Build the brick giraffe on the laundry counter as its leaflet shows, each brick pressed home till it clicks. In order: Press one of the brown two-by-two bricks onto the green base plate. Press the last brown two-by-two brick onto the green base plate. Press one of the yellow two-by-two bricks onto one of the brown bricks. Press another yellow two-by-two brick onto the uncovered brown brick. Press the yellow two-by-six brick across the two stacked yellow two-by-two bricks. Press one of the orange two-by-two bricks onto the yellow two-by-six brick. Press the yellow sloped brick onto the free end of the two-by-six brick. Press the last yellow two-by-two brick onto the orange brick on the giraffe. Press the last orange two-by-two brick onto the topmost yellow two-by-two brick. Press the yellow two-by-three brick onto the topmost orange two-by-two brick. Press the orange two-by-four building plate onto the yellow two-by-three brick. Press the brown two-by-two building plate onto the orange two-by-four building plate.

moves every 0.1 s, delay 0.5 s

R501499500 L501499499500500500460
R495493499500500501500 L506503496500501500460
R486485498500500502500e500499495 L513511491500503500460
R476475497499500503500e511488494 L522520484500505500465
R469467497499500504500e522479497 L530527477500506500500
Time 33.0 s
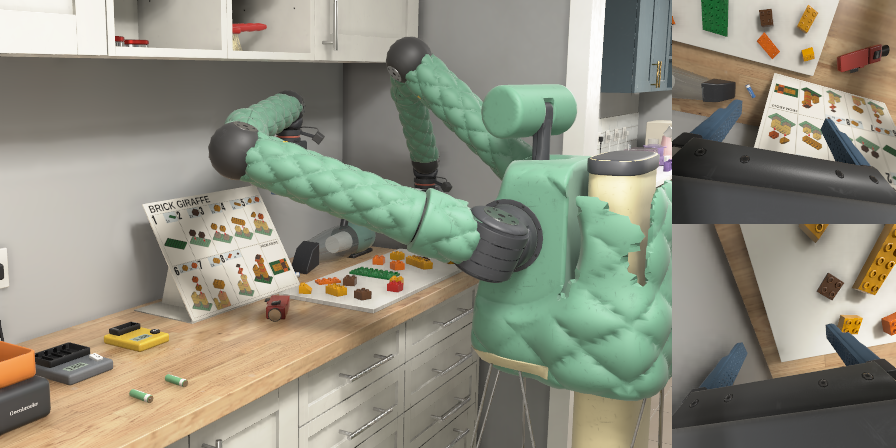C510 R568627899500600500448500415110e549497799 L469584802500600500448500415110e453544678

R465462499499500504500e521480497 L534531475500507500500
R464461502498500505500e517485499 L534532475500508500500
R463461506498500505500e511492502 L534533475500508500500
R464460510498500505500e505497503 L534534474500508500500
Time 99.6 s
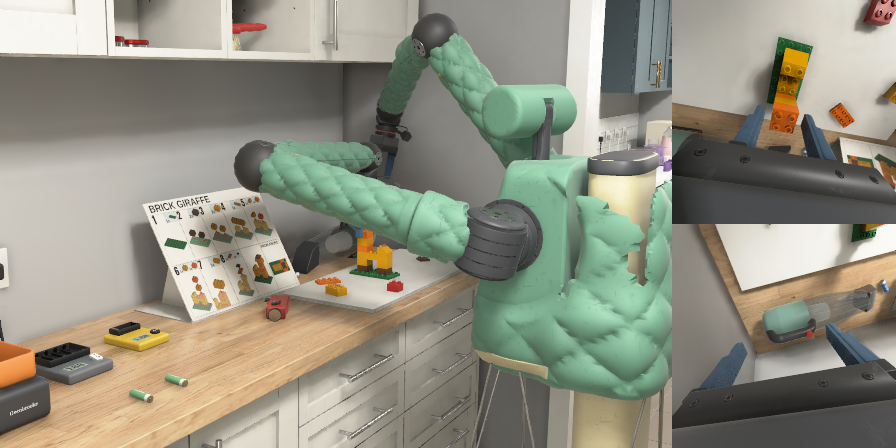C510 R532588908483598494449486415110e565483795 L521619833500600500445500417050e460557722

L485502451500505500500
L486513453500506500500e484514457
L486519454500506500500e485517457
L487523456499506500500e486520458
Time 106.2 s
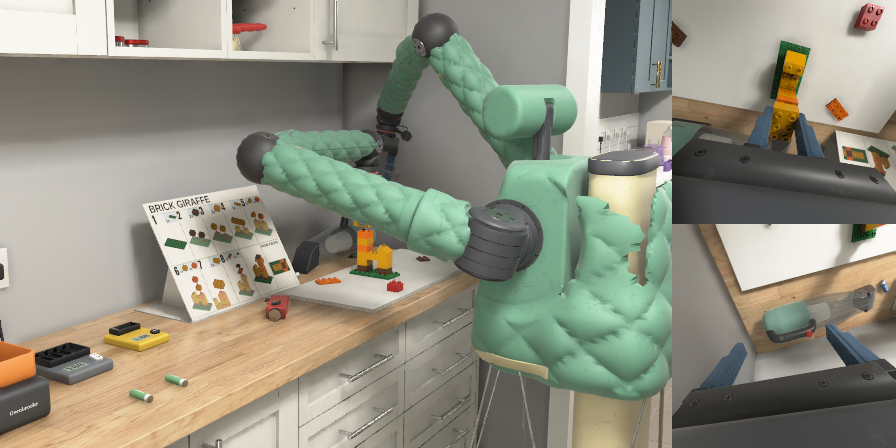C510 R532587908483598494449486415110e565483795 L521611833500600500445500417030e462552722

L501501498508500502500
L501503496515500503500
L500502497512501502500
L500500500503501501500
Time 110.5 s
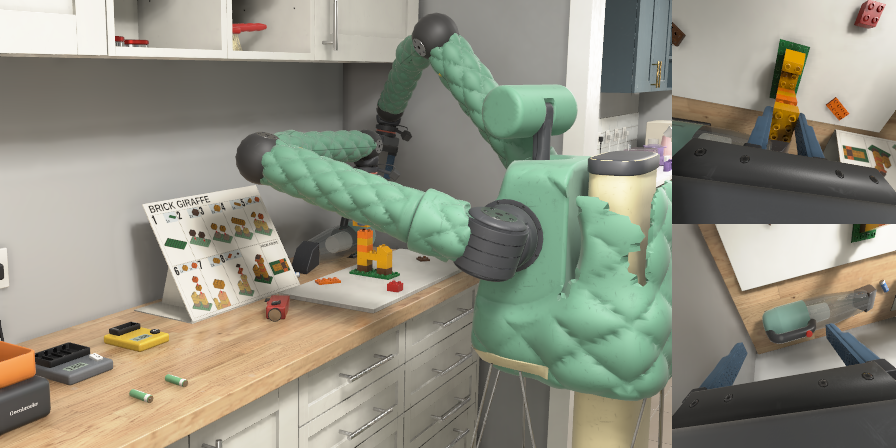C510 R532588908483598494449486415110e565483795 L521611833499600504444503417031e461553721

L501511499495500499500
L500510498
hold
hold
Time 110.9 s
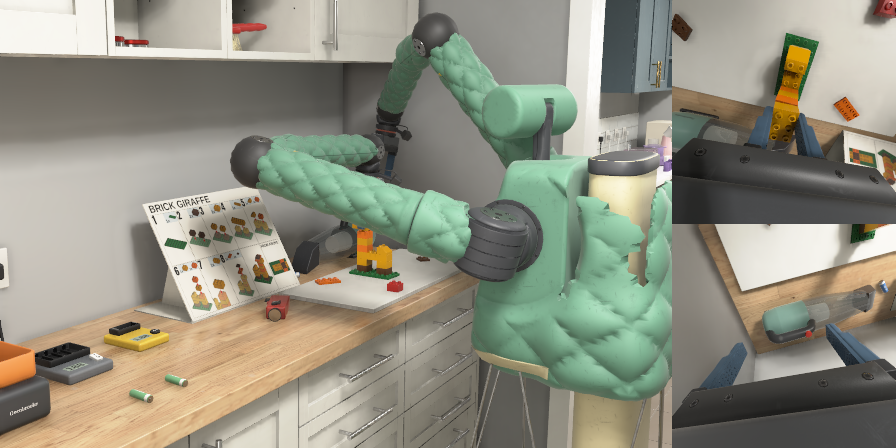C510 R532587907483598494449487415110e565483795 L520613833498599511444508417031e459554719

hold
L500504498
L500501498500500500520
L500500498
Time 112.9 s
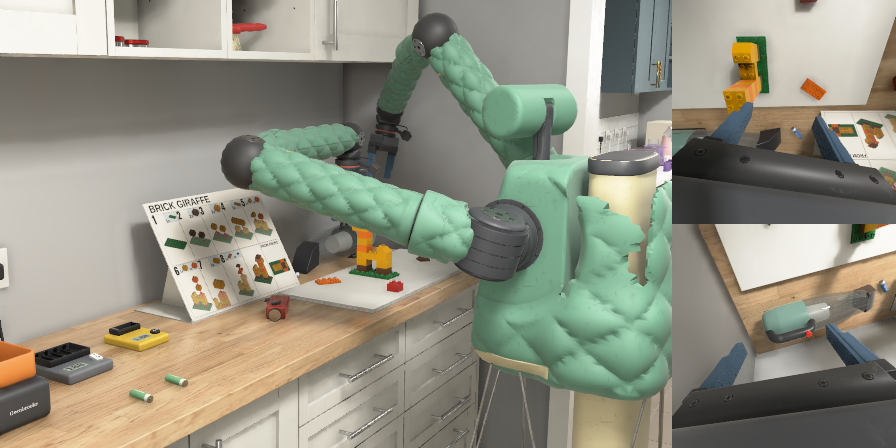C510 R532587907483598494449486415110e565483795 L507606818500600501425500434083e454554704

L493525490500507500500
L496518494
L499513497
L501506499
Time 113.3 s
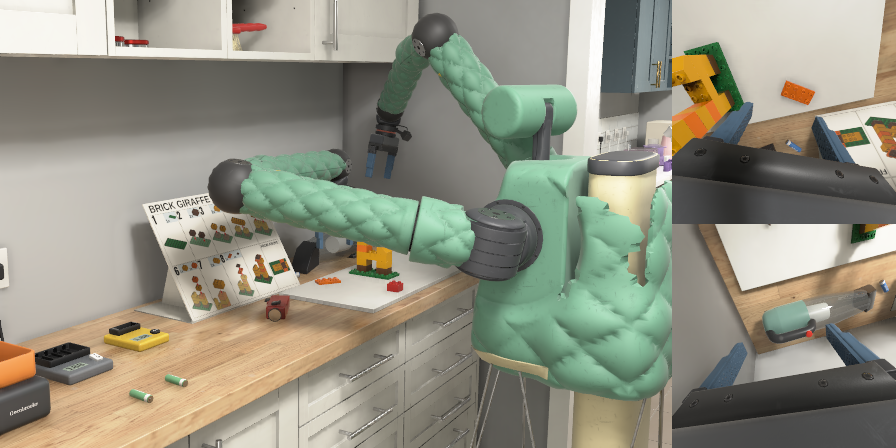C510 R532587907483598494449486415110e565483795 L499624810500600500413500451083e449566694

hold
hold
L501498500
hold
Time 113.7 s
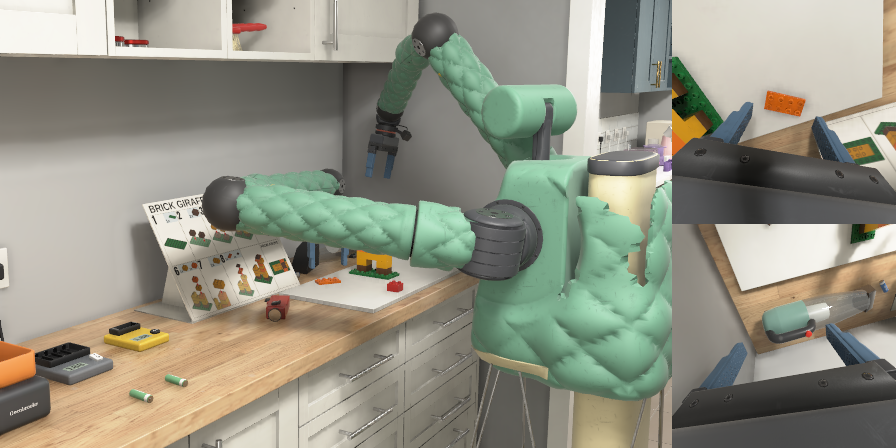C510 R532587907483598494449487415110e565483795 L495636805500600500408500460083e447573689

L501498500
L501498500
hold
L501498500
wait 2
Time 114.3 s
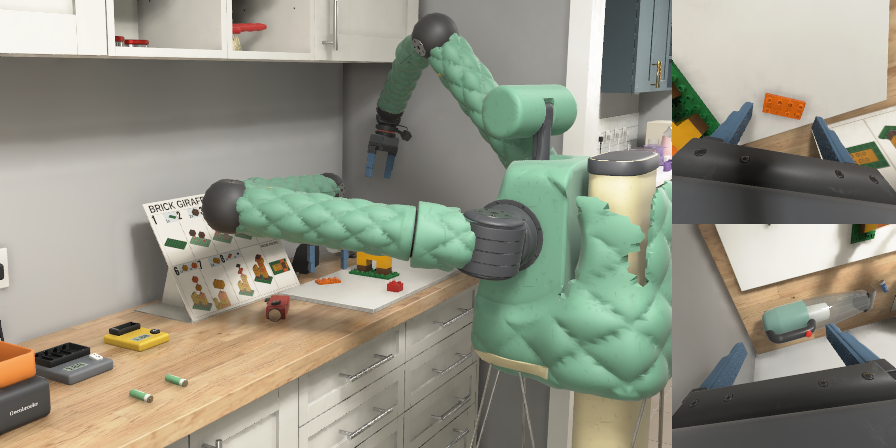C510 R532587907483598494449487415110e565483795 L495637805500600500408500460083e447574689

L501509500e500506504
L501518500e499511503
L501519499500501500500e499513503
L501515499
L501508499
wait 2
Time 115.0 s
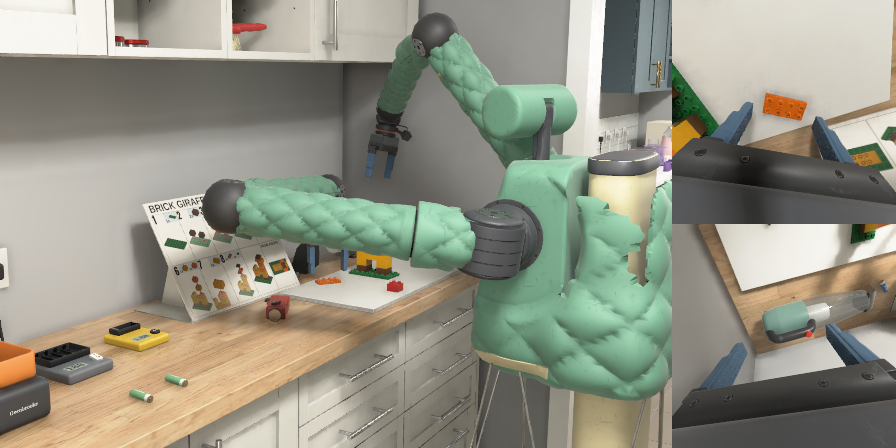C510 R532587907483598494449487415110e565483795 L495640805500600500408500460083e447574689

L501498500500500500473
hold
hold
hold
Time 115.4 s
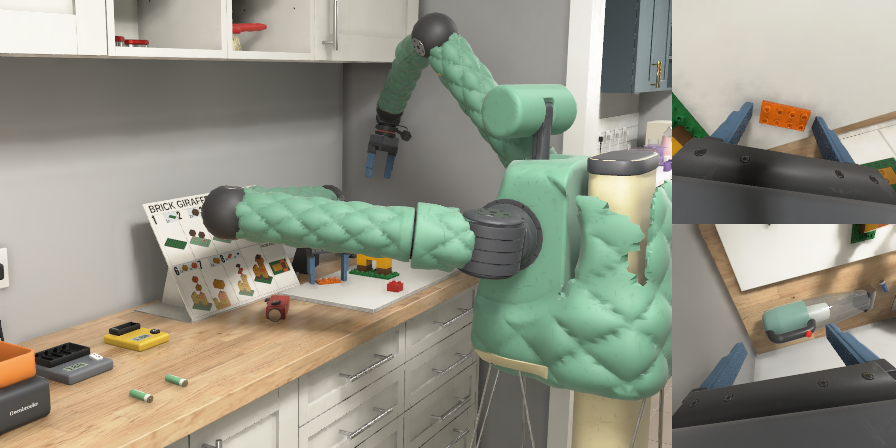C510 R532587907483598494449486415110e565483795 L495645805500600500408500461083e447578690

hold
hold
L501497499500500500491
L501487500500499500500
L502476501500497501500
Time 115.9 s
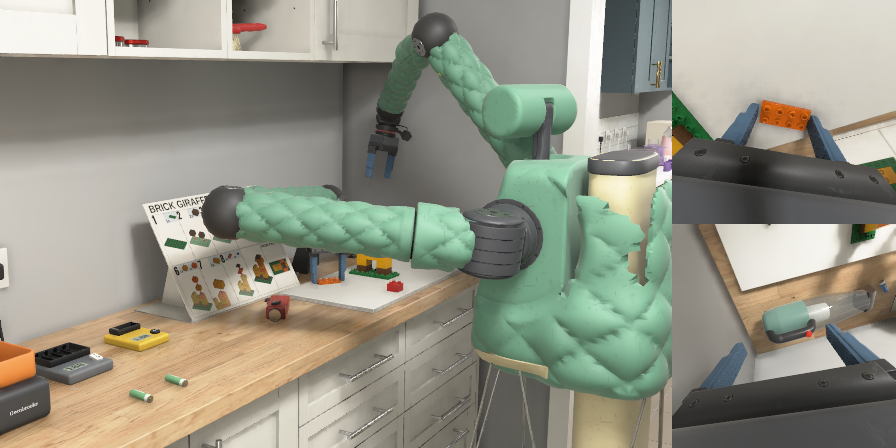C510 R532587907483598494449486415110e565483795 L495645805500600500408500461063e447578690

L506463505500493501500
L511455510500488500500e505477512
L515451515500485500500
L517452517500485500500
L518454518500485500500
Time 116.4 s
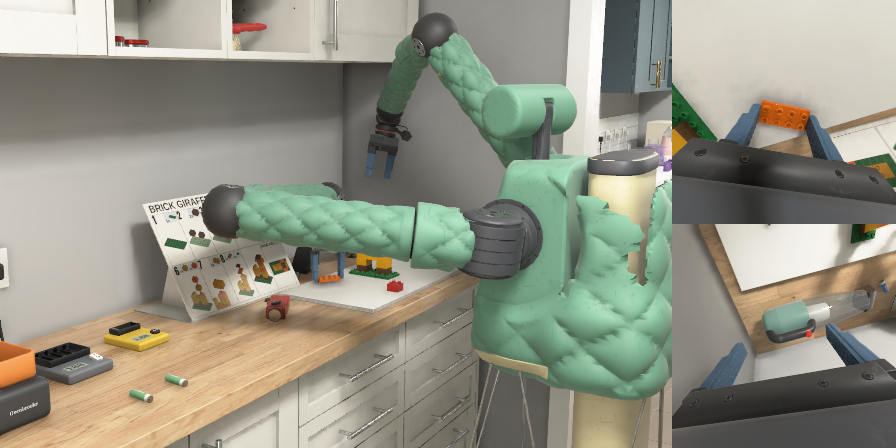C510 R532587907483598494449487415110e565483795 L495642806500600500408500460063e447577690

L519455519500485500500e511476524
L522459523500485500500e513476528
L526465527500485500500e515479533
L528479529500486500500e515487536
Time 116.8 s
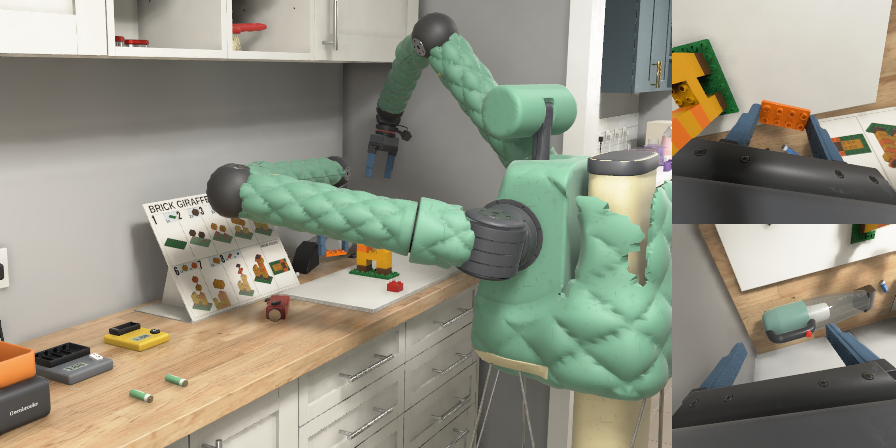C510 R532587907483598494449487415110e565483795 L499624810499600500417500445063e449567694

L528490529501488500500e515493536
L524499525501490500500
L518504518501493500500
L511507510500496500500
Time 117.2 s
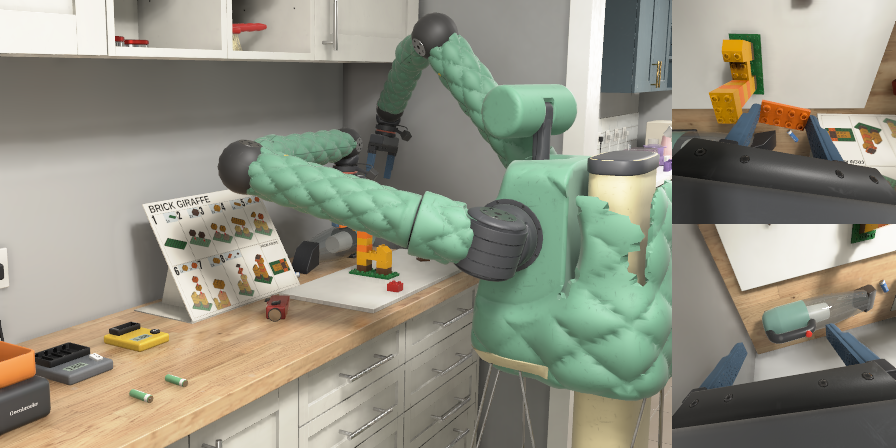C510 R532587907483598494449487415110e565483795 L508607819500600500431500428063e454555704

L507507504
L502504500
hold
hold
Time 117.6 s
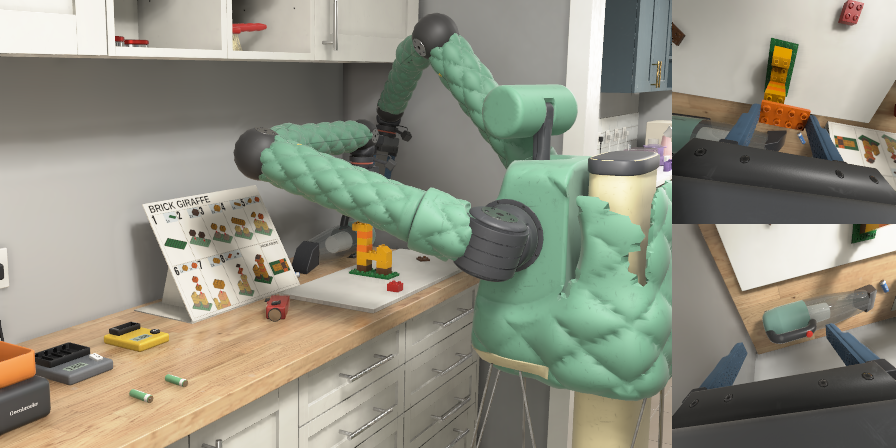C510 R532588908483598494449486415110e565483795 L518604831499600500444500417063e461550718

hold
L501498499
hold
L501498497
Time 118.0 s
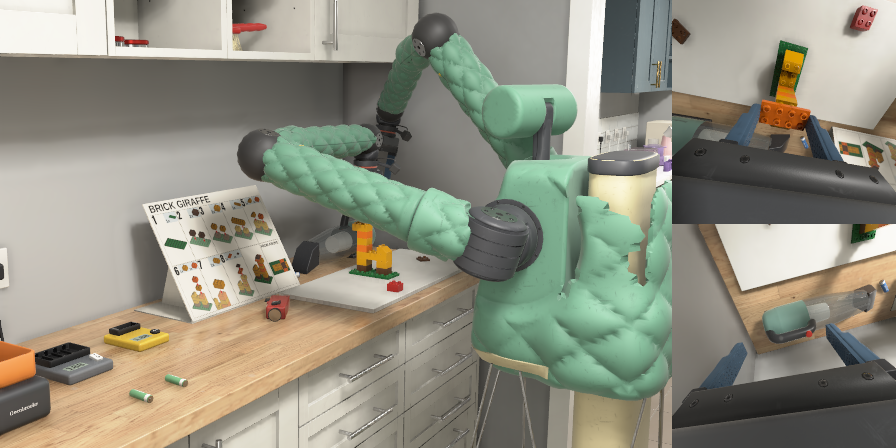C510 R532587907483598494449486415110e565483795 L520607833500600500446500416063e462551722

hold
hold
hold
hold
L499503500493500498500
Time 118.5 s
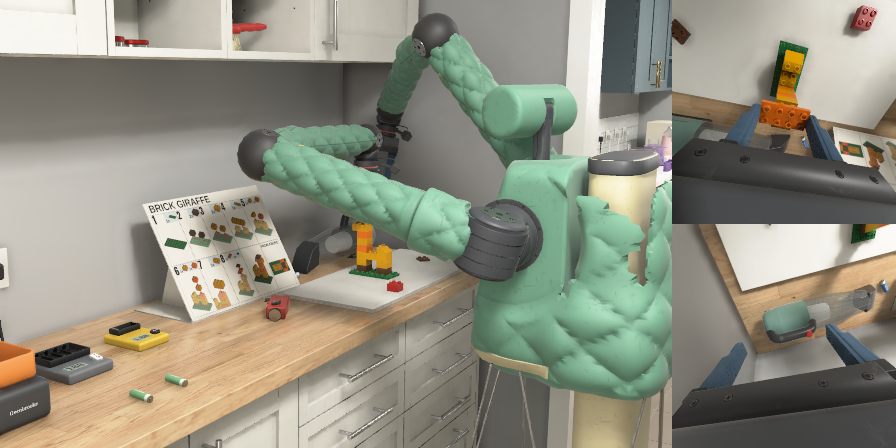C510 R532587908483598494449486415110e565483795 L521607834500600500446500416063e462551722

L498506501486501497500
L500505501488501497500
L501501498497500499500
L501499495508500502500
L500501494514500503500
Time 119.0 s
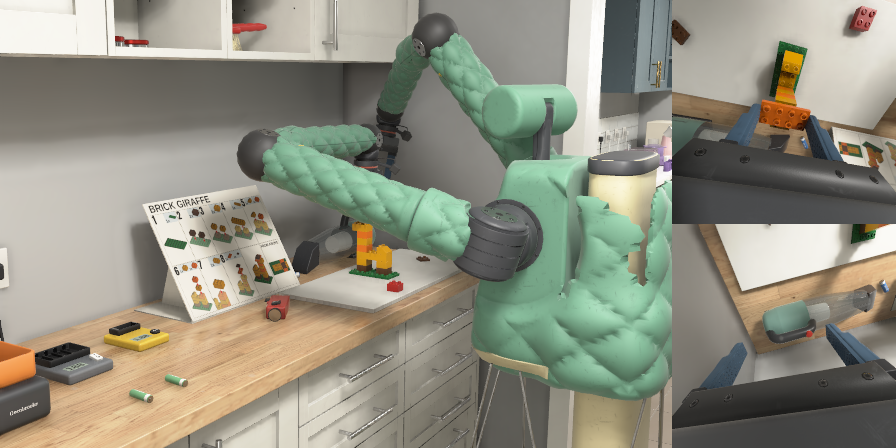C510 R532587907483598494449486415110e565483795 L521607833500600500446500416063e462551722

L500506496511500502500
L500510499e496509497
L501511500
hold
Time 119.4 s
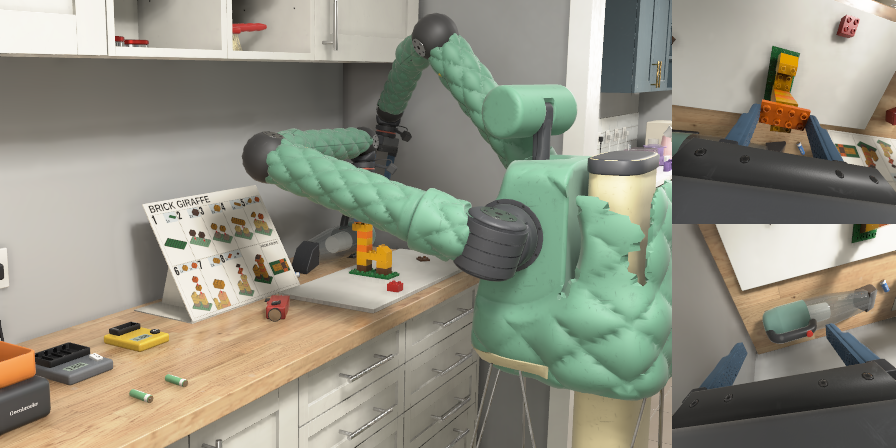C510 R532588908483598494449486415110e565483795 L520609834503599486445490417063e464552727

hold
hold
L500504499
L500500499500500500519
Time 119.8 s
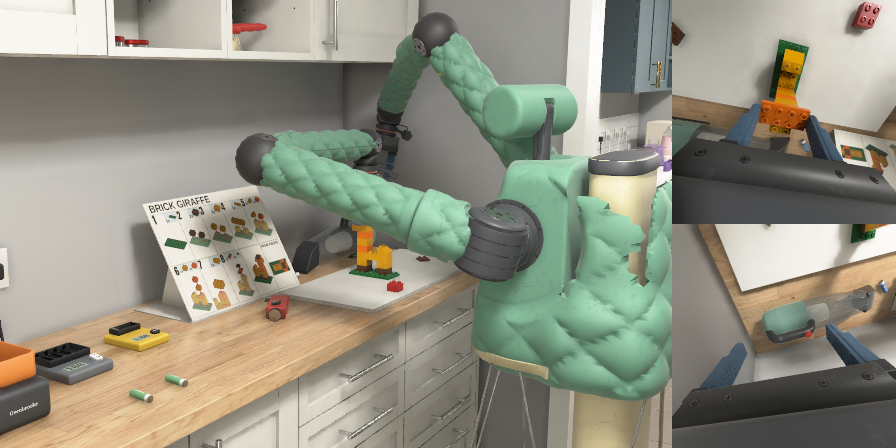C510 R532587907483598495449487415110e565483795 L520610833500600501445500417063e461553722

L500499499
hold
hold
L501495498
L502486500
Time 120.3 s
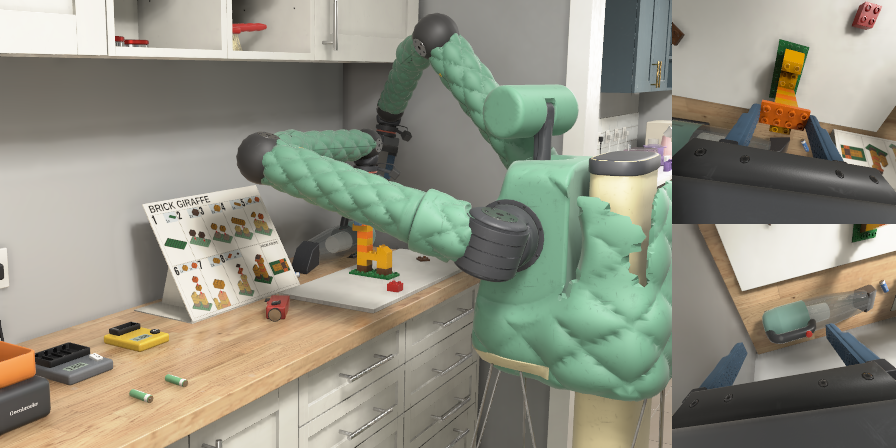C510 R532588907483598494449486415110e565483795 L520610833500600500445500417063e461553722

L505476503501502500468
L517474514500507500500
L529481525500512500500e518496534
L538495533500514500500e522502543
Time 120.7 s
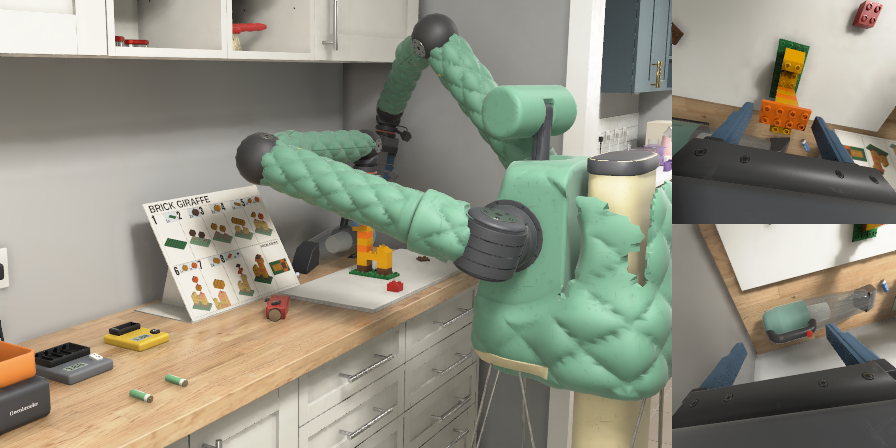C510 R532588908483598494449486415110e565483795 L520610833500600500445500417082e461553722

L538508533500514500500e522510544
L536520531500514500500e520518542
L534526530501514500500e520522540
L533530528501514500500e520524538
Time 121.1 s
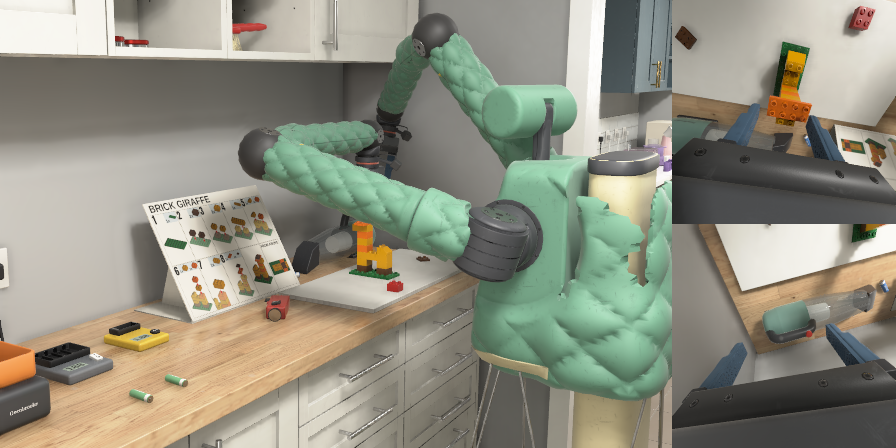C510 R532587907483598494449486415110e565483795 L523603835500600500441500419054e464550725

L534532527501515500500e522527539
L533531528501515500500e523526537
L533532528500514500500e524526535
L530530526500513500500e524524532
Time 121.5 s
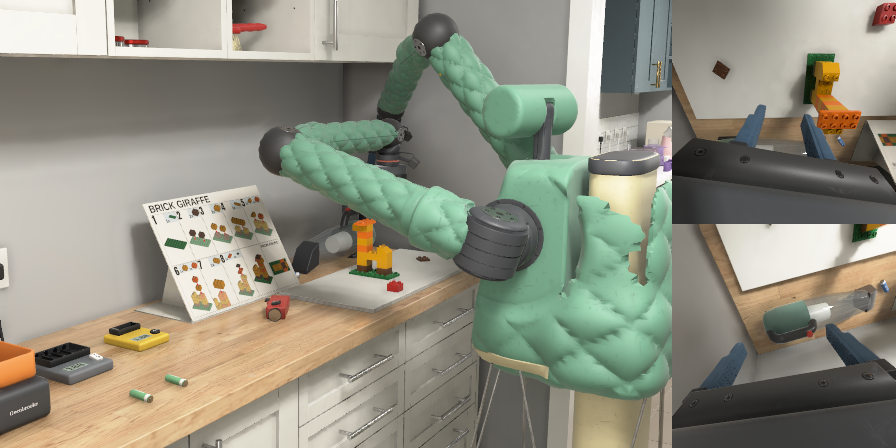C510 R533588908483598494449486415110e565483795 L538606850500600500426499433050e473551742

L527528523501512500500
L521524518501510500500
L516521512501507500500
L510516507501504500500
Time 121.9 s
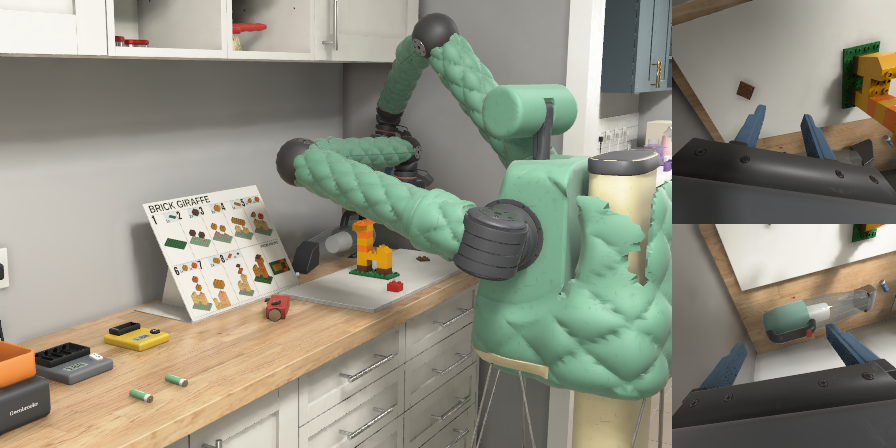C510 R532587907483598494449486415110e565483795 L552619862500600500413500450050e482559758

L505510503
L502505500
L501501499
hold
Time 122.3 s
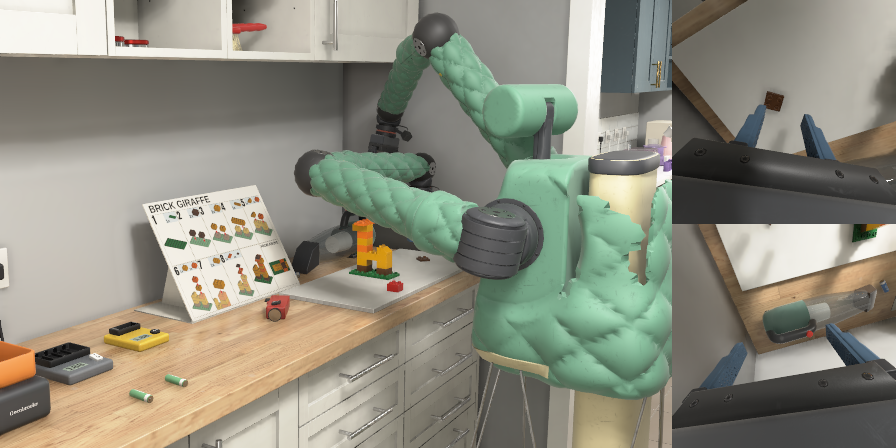C510 R532588908483598494449486415110e565483795 L563631873500600500406500466050e492567769

hold
L500508499
L500517499
L500520499e502513504
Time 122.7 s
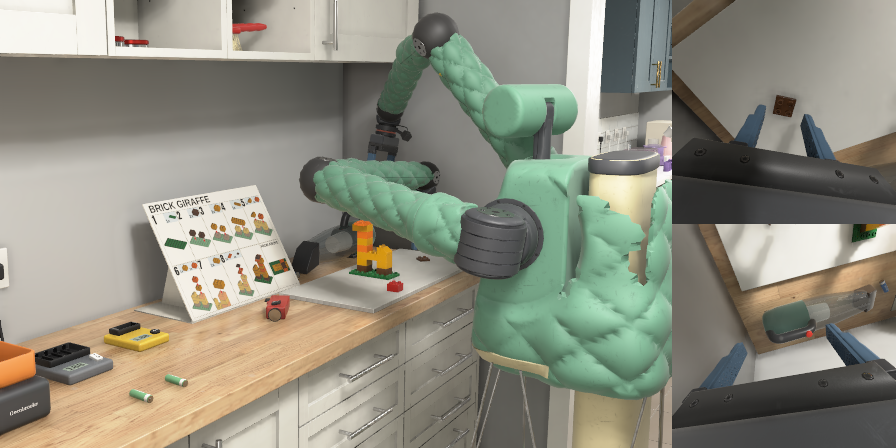C510 R532587907483598494449486415110e565483794 L566637875500600500405500469050e494571772

L500514499
L501507498
hold
hold
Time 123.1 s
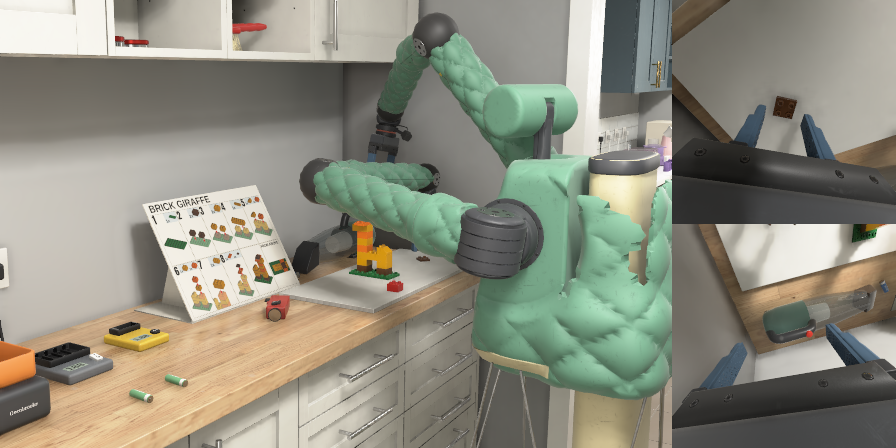C510 R532587907483598494449486415110e565483795 L566640875500600500405500469050e494572772

L500498499500500500473
hold
hold
hold
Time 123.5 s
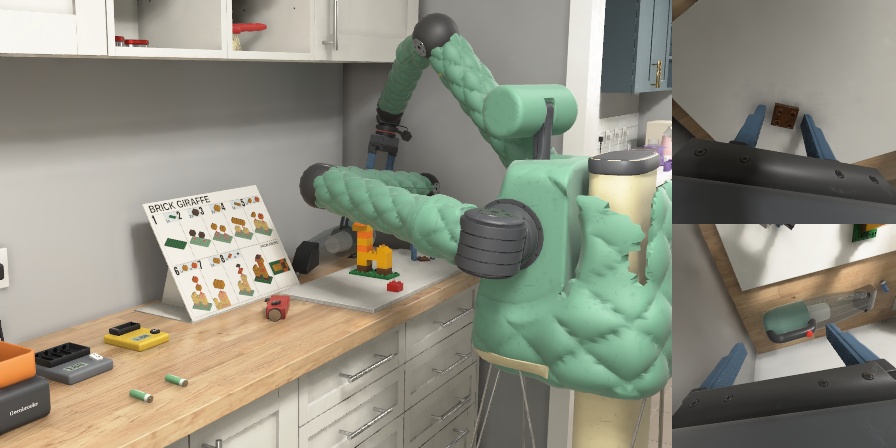C510 R532588908483598494449486415110e565483794 L566646875500600500405500469050e494575773

L500496498
L499486497500501500491
L497474495500504500500
L489463488500510500500
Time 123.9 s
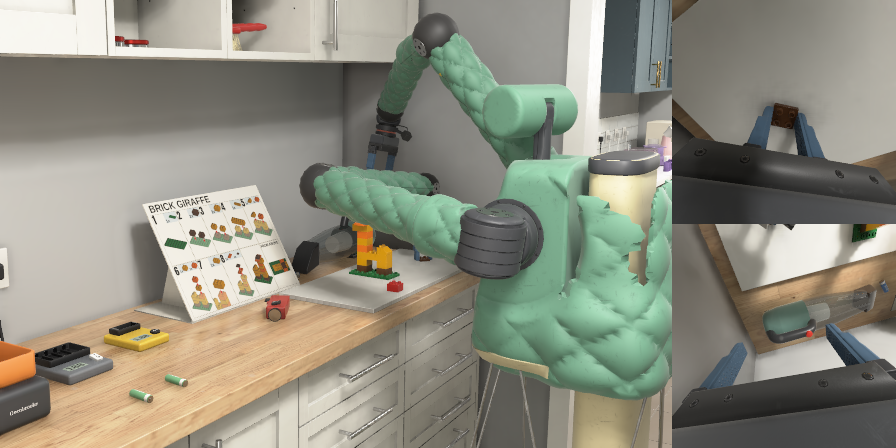C510 R532587907483598494449486415110e565483794 L566645875500600500405500469031e494575773

L481457481500515500500
L473457474500518500500e477483475
L470461470500519500500
L469464469500519500500
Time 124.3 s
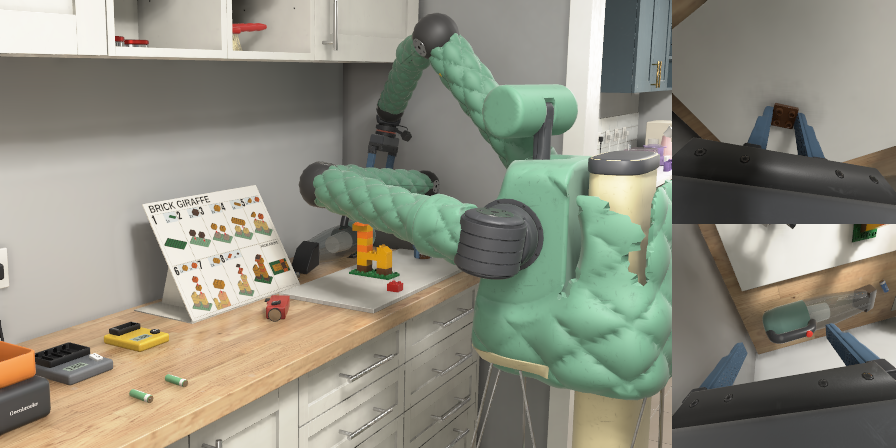C510 R532588908483598494449486415110e565483794 L566642875500600500405500470031e494574772

L468465469499519500500
L469465469499519501500e477491469
L469465469500518501500e478490468
L467467468500518500500e477493465
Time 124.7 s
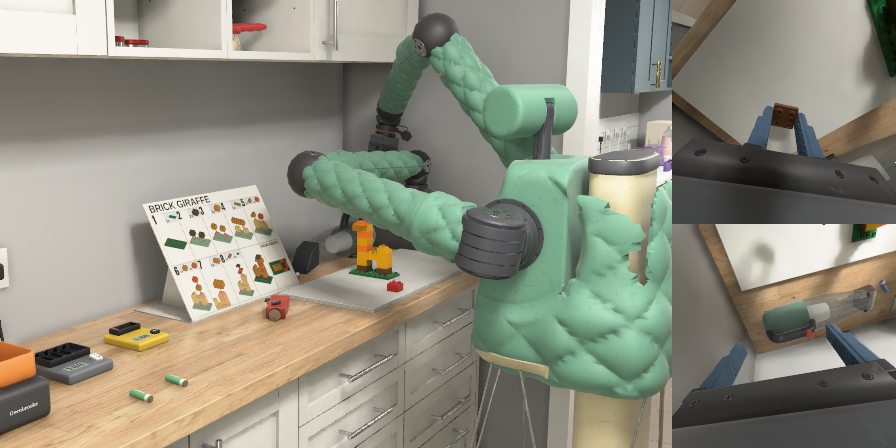C510 R532587907483598494449486415110e565483794 L557626867500600501400500492031e487567765

L466473466499518500500
L465481466499518500500
L467490468500516500500
L472499472500513500500
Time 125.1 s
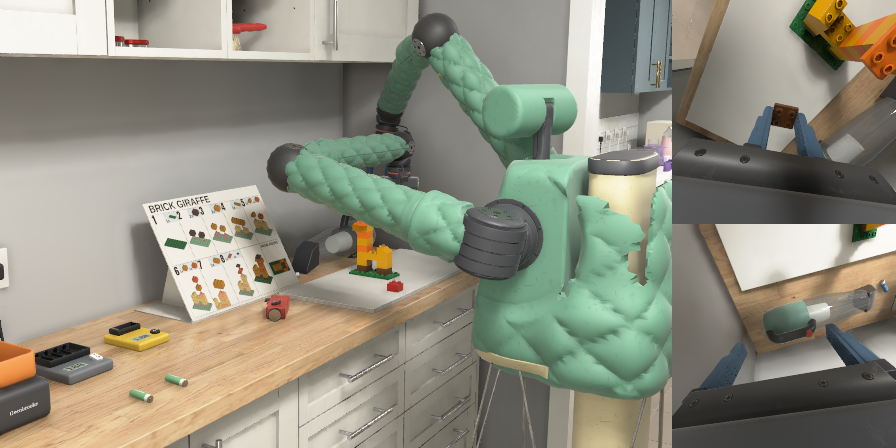C510 R532588908483598494449486415110e565483795 L544612854500600501402500520031e476561751

L478503477500510501500e485509475
L487507486499506501500
L494507493
L499505497
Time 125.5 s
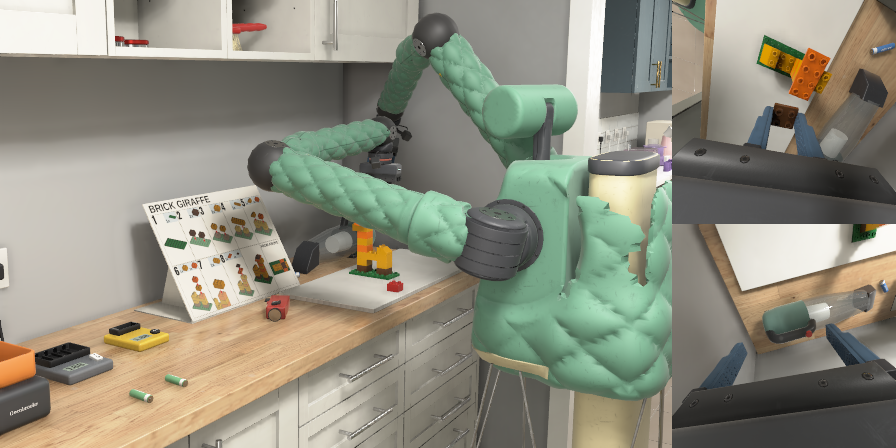C510 R532587907483598494449486415110e565483795 L529602841500600501410500544031e466558735

hold
hold
hold
hold
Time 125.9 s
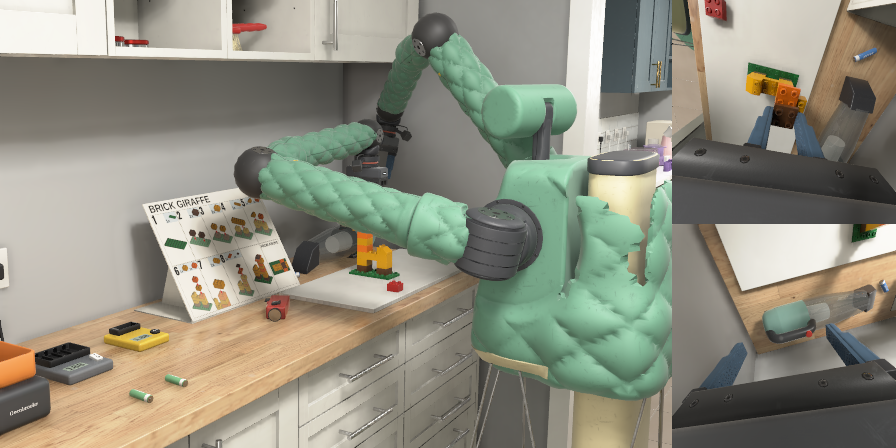C510 R532587907483598494449486415110e565483795 L521604833500600500417500555031e460561724

L499502498502500492500
L498505498504500485500
L499505498503500488500
L502502499501500496500
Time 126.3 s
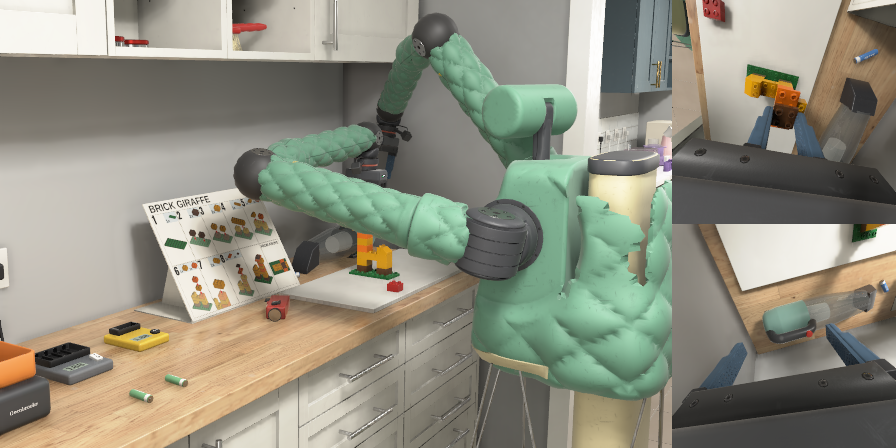C510 R532588907483598494449486415110e565483795 L521605833499600500417500555031e460562724

L504499500498500507500
L504501499497500514500
L504505499498500512500
L501510499
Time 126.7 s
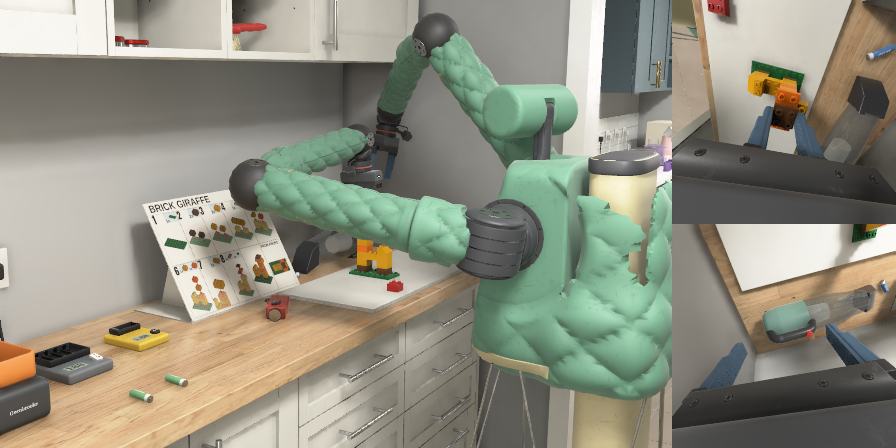C510 R532587907483598494449486415110e565483795 L520607832512599503417509555031e457568721

L499510498
L498508498
hold
hold
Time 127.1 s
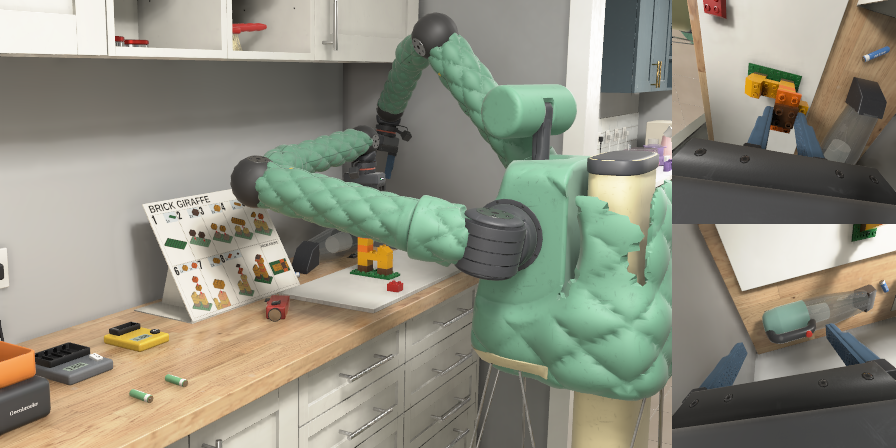C510 R533587907483598494449486415110e565483795 L521608833502600501417501555031e458566723

L499503499
L499500499499500500519
L499499499
hold
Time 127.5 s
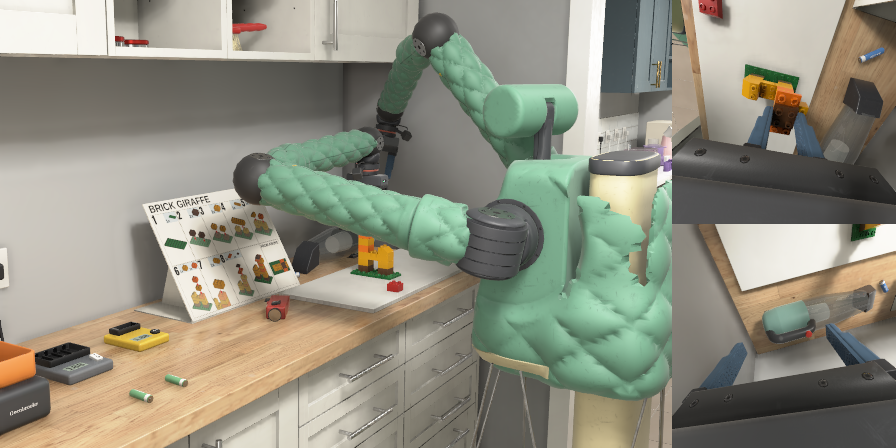C510 R532587907483598494449486415110e565483795 L521609833500600501416499555031e459564724

hold
L501496497e500500500
L501488498e500497499
L501478497500500500540e501493499
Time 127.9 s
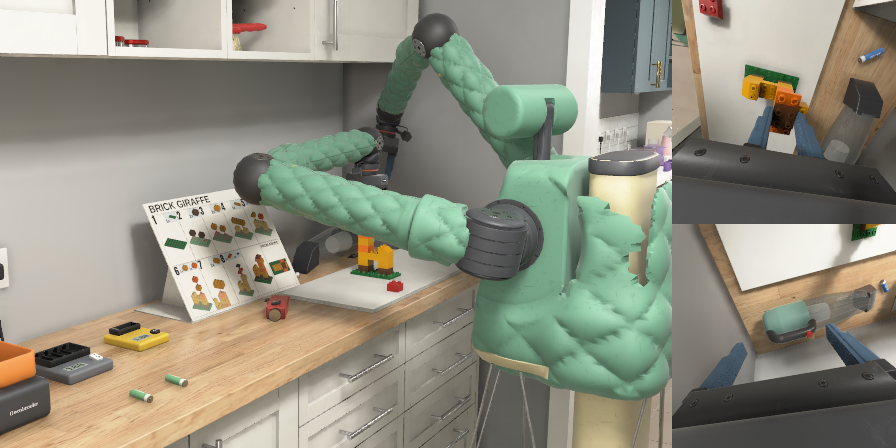C510 R532588908483598494449486415110e565483795 L521609833500600500417500555032e459564724

L504470489500500500540e500489494
L508467478500500500539e497487486
L512473466e494490480
L515483458e492495477
